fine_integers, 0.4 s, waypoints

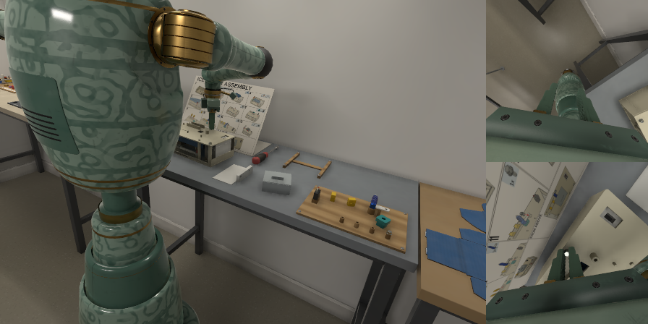R 468 1 967, -1 0 -100, -73 -68 1, 9. L 254 388 1023, 0 0 -100, 61 -79 0, 38. Base. Camera -461 -666 1332, 80 43 -42, 50 -86 7
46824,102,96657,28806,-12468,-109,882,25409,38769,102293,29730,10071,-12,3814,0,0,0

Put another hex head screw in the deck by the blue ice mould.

46832,40,96615,28722,-12433,-98,2383,25405,38719,102317,29734,10073,-10,3814,3,3,1
